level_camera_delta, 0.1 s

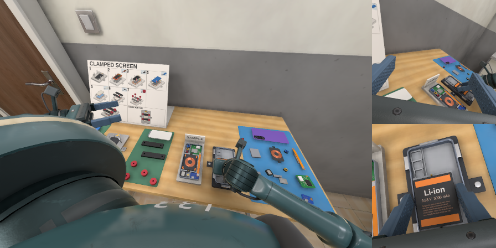R 155 478 270, 10 80 59, 99 1 -17, 64. L -234 263 345, 89 7 45, 46 -17 -87, 110. Base. Camera 512, 0 68 73, 100 0 0

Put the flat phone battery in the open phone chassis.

R500498500497500501500 B500500500
